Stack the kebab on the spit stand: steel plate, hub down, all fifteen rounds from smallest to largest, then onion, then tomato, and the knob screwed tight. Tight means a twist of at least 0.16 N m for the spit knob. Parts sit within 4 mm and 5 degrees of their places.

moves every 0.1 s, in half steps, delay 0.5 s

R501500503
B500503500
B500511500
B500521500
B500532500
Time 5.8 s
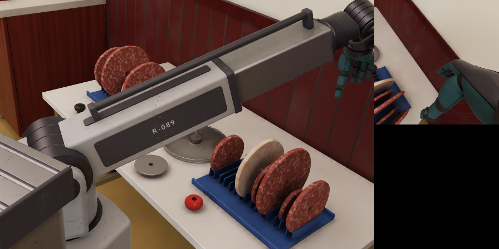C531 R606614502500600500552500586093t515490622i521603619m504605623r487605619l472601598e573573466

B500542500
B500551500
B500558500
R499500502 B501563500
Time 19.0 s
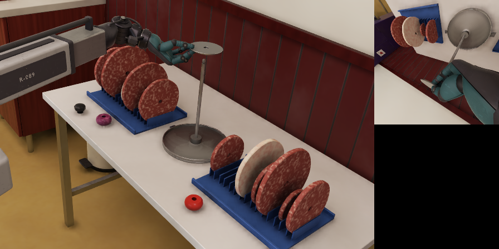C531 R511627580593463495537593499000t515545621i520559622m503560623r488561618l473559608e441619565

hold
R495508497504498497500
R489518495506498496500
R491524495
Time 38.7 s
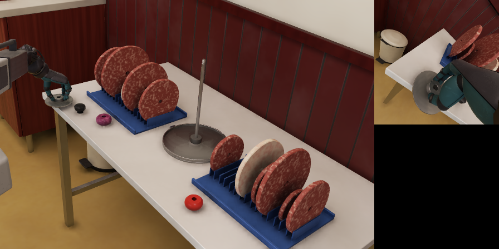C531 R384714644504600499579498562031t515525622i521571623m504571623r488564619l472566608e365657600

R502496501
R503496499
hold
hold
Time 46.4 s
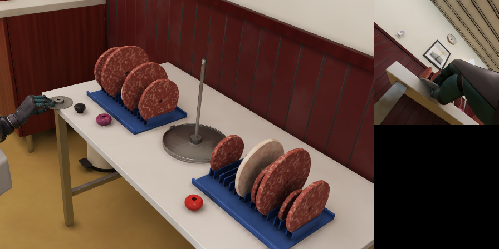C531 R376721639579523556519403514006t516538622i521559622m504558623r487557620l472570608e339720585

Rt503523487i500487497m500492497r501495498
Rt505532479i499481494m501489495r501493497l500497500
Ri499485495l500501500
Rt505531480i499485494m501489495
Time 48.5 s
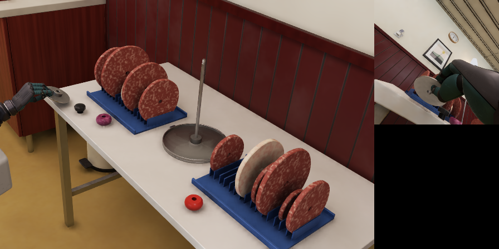C531 R375707638578529555524404517000t517545620i522559622m504556622r487554619l472573608e338704583

R583458443495518540500
R585470442495518540500
R592476439497520541500t501528483i498481493
R594482438498520539500
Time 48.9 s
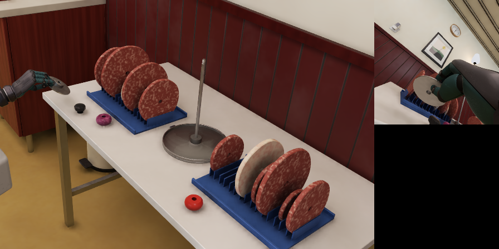C531 R380693635576541551537409519000t517545620i522559622m504556622r487554619l472573608e340686579

R596484439499520538500
R598488440500520536500
R601490439502520537500
R601492439503520538500
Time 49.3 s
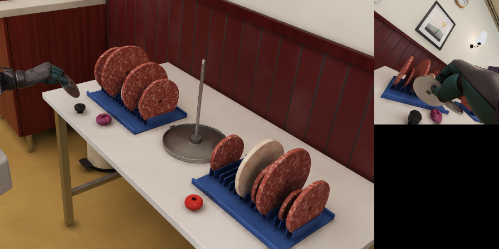C531 R396685623565564540564425516000t517545620i522559622m504556622r487554619l472573608e353665572

R598490440506520537500
R590488447508520538500
R583486452512520538500
R574484461515518537500
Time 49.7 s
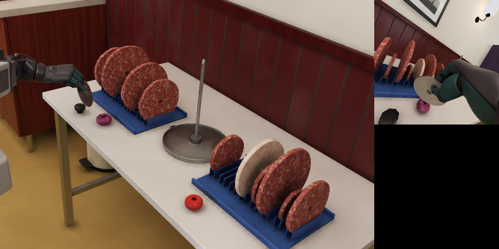C531 R416683610549581531584446506000t517545620i522559622m504556622r487554619l472573608e370651565

R565480470517516538500t500527483i498480492m501490495
R557474480521514538500
R552470486525512535500
R549464491528510532500
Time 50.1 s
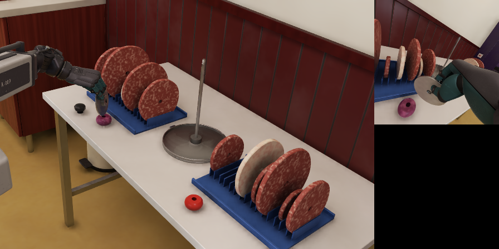C531 R435682598529591529596472492000t517545620i522559622m504556622r487554619l472573608e390640557

R547460497529510531500
R544456502532512530500t502530482r501495498
R540452505533512528500
R538450504534512526500
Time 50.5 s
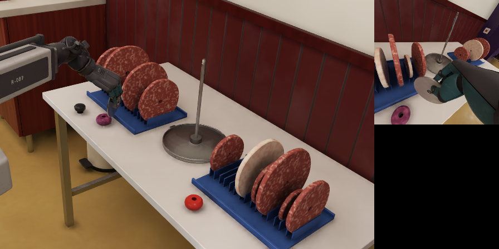C531 R448678592506592539598502479000t516544621i527557622m504556622r487555619l472573608e408631551

R538450504537512525500
R539450502537514523500t503531482i492482492
R539448502538516522500
R540452500537518521500
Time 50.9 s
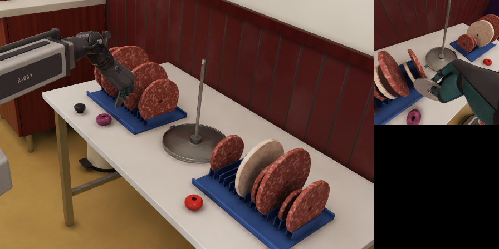C531 R456671591491583555593526475000t515543621i528555621m504556622r487556619l472573608e423623545

R541452498536518523500
R543454495536520523500
R544454493536522523500
R546456490534522522500
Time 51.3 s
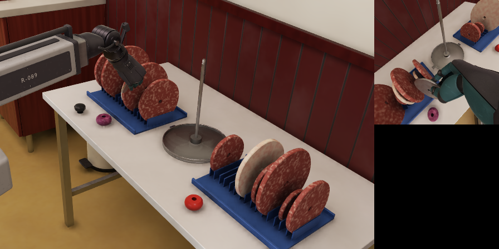C531 R465659593482561577582553477000t515543621i527555621m504556622r487556619l472573608e433617539

R549456487534522522500
R553458484534522522500t505531481r501497499
R555460481534522522500
R559462476531524523500
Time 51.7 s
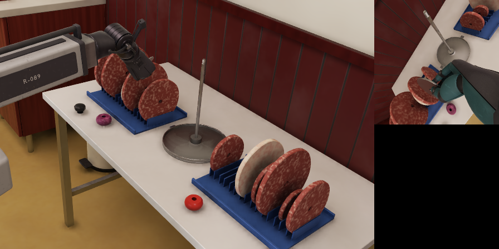C531 R473648594486536592569570483000t514543621i524556621m503556622r487555619l472573608e441614533

R561464473531524523500
R564468472533524523500
R565472470532524525500t506532481r500498499
R565478468530524524500
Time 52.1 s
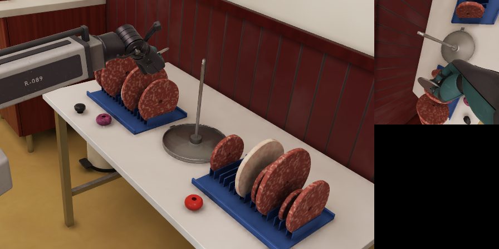C531 R484638591498512599554583491000t514543621i524556621m504556622r488555619l472573608e448613527

R565484468530524524500
R563492469528524523500
R557498473526522520500
R542500479520516514500
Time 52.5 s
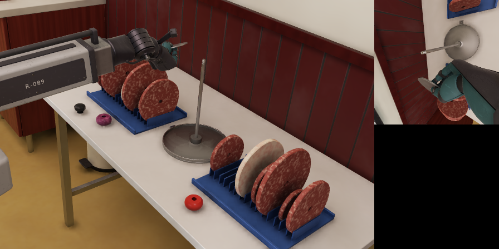C531 R495631587512493599541591501000t514542621i524556621m504556622r488555619l472573608e455613521

R530502486512512511500
R518504491507508508500t507532480
R512502495506506505500
R508500497
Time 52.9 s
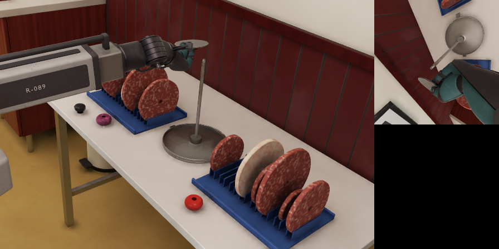C531 R511626579535475590523596518000t515542622i524556621m503556622r488555619l472573608e463614517

R505500498
R502500501502500501500
hold
hold
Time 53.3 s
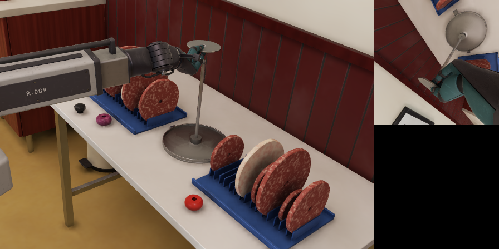C531 R519627575545470584517595525000t515542622i524556621m504556622r488555619l472573608e466617515

hold
hold
hold
hold
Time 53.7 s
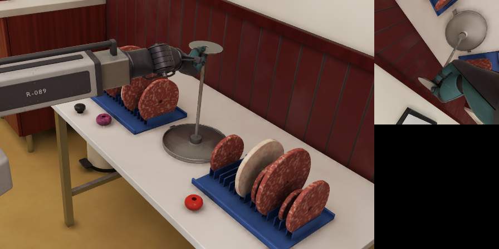C531 R520627574547469583516595527000t515542622i524556621m504556622r488555619l472573608e467617515

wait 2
R499502502501500498500t508532479r500499500
R498506504502500496500
R499508506502500496500
R500510504503502495500
R500510504t507532480m501489495r500497499
R498510504502500496500
R499510502
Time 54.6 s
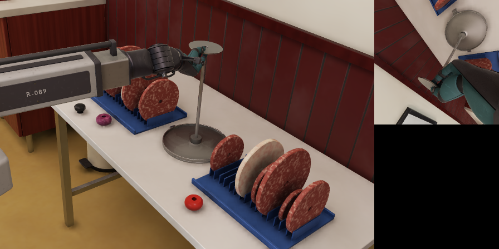C531 R520627574547468582516595527000t515542622i524556621m504556622r488556619l472573608e467617515

R500510500501500498500
R502510501
R501510503
R501510503
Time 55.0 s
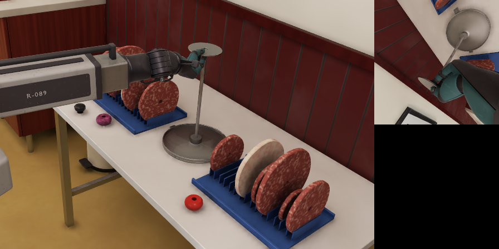C531 R519630575547466582519594528000t515543622i524556621m504556622r488555619l472573608e466620515

R499510502
R500510500
R502510501
R502510501
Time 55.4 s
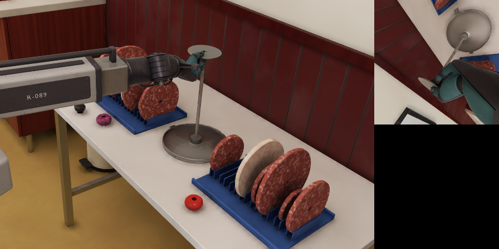C531 R519632575546465582520594528000t515542622i524556621m503556622r487555619l472573608e466623515

R501508503
R499510502
R499510502
R502508501
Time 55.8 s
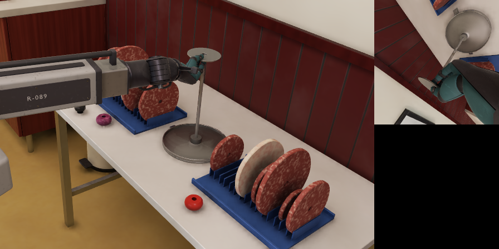C531 R519635575546465582520594528000t515542622i524556621m503556622r487555619l472573608e466625515

R502502501
hold
hold
R501516503
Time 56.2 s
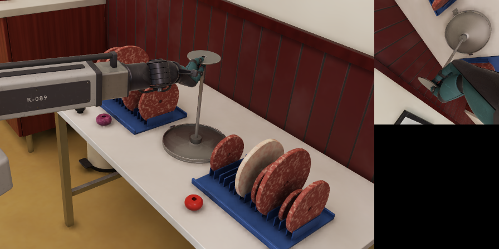C531 R519637575546465582520594528000t515542622i524556621m503556622r487555619l472573608e466627516

R501538503
R501564503
R500582500
R502590501
R501592503
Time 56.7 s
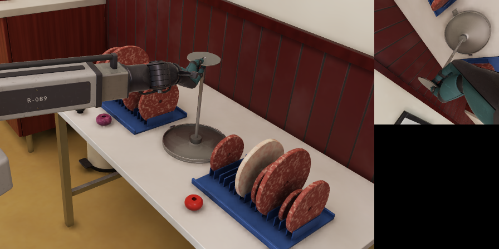C531 R519638575546466582520594528000t515542622i524556621m503556622r487555619l472573608e466628516

R501592503
R501592503
R501592503t507533479i496480492
R501594503
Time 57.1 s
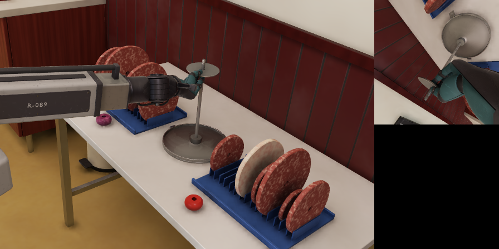C531 R519650575546465582520594528000t515542622i524556621m503556622r488555619l472573608e466638516

R501592503496500503500
R501588503493500505500i498481492
R501578503490500506500
R501564503490500506500i500483494
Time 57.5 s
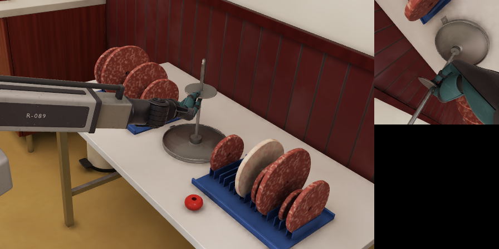C531 R519669576546465582520594529000t515542622i524556621m503556622r488555619l472573608e467654516

R501546503493500505500t508533479i503489497r500497499
R503530504496500504500t507532479i503487496m501491496
R503516504i500483494
hold
